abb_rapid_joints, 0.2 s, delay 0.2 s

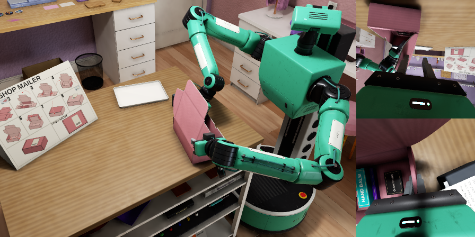R joints 117 22 -118 113 -106 68 -79, 593 -63 906, 51 -6 -86, -11 -99 0, 9. L joints 80 43 -63 72 131 -81 111, 691 193 1026, -7 -86 -50, 99 -12 7, 38. Torso joints 515. Base. Camera 1169 932 1864, -35 -68 -64, -90 44 3
T_ROB_R: MoveAbsJ [116.5,22.2,-118.2,113.2,-106.3,67.8,-78.8], vmax, fine, tool0;
T_ROB_R: g_MoveTo 8.9;
T_ROB_L: MoveAbsJ [80.3,42.6,-63.0,72.1,131.0,-81.4,110.7], vmax, fine, tool0;
T_ROB_L: g_MoveTo 37.7;
Set_torso [514.8];
Set_base [0.0,0.0,0.0];

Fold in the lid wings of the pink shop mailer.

T_ROB_R: MoveAbsJ [116.5,21.9,-118.1,112.6,-105.6,68.2,-78.9], vmax, fine, tool0;
T_ROB_R: g_MoveTo 6.4;
T_ROB_L: MoveAbsJ [79.7,41.1,-63.3,76.4,130.3,-77.9,115.3], vmax, fine, tool0;
T_ROB_L: g_MoveTo 36.5;
